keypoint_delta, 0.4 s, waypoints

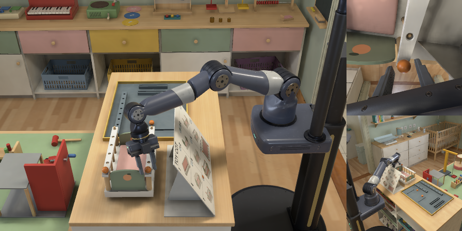R -118 1042 1123, 17 94 -30, 89 -1 45, 42. Base. Camera 1196, -1 58 81, 100 2 0

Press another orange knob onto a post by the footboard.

R497464514499501502499502503 B500500500
